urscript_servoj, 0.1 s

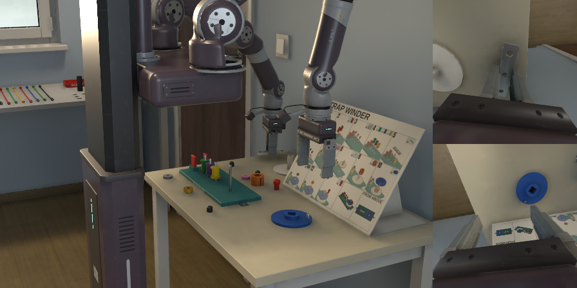R joints 17 39 33 119 -1 -11 -16, 299 -259 169, -1 0 -100, 0 100 0, 94. L joints 18 89 20 36 0 36 -34, 522 337 20, -1 0 -100, 27 96 -1, 23. Torso joints 838. Base. Camera -493 -1401 629, 40 87 -28, 91 -42 0
servoj([0.2897, 0.6841, 0.5741, 2.0830, -0.0117, -0.1997, -0.2783]) # right
rq_move(0) # right
servoj([0.3179, 1.5566, 0.3451, 0.6216, 0.0062, 0.6271, -0.5918]) # left
rq_move(192) # left
set_torso([0.838])
set_base([0.000, 0.000, 0.0000])

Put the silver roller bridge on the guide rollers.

servoj([0.2935, 0.6742, 0.5829, 2.0982, -0.0148, -0.2185, -0.2789]) # right
servoj([0.3220, 1.5268, 0.3696, 0.6460, 0.0106, 0.6035, -0.5996]) # left
rq_move(219) # left
set_base([-0.034, 0.012, -0.0001])
